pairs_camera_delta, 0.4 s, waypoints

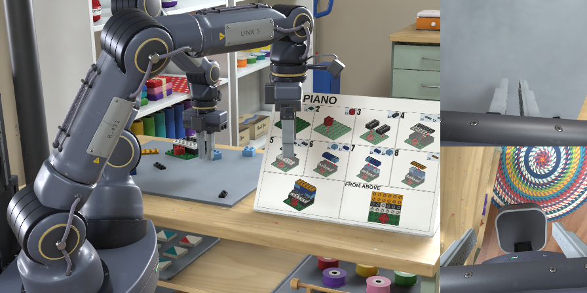R 131 -8 1385, 3 96 28, -13 28 -95, 110. L -37 21 1961, 3 96 28, 89 10 -45, 15. Base. Camera 642, -3 -96 -28

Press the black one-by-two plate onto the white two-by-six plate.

R: position x=+0 y=+0 z=+0 rotation rx=+0.0 ry=+0.0 rz=-0.1 | L: position x=+39 y=+54 z=-134 rotation rx=-0.4 ry=-11.5 rz=-3.6 | base forward=+0 left=+0 turn_left=+0.0
